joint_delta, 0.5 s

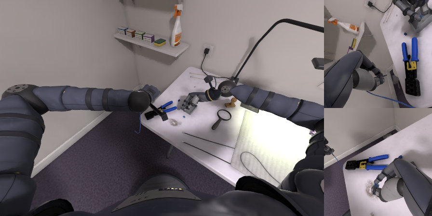R joints 66 65 -81 107 104 -43 40, 483 -167 849, -37 67 -65, 93 19 -33, 0, tips 15 36 124, 16 56 126, 7 45 65, -10 42 57, -22 41 53. L joints 85 26 -96 121 29 -81 58, 515 15 894, 38 23 -89, -78 61 -17, 0, tips 16 -39 125, 17 -52 126, 6 -45 63, -10 -43 56, -22 -42 51. Torso joints 614. Base. Head -6 52. Camera 125 -7 1319, 62 -6 -78, -10 -100 0

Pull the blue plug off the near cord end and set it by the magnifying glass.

R463628465632199599614500t501507498i501493498m500500500r500500500l500500500 L500500500500500499500500t502491497i500507497m500500500r500500500l500500500 B500500500
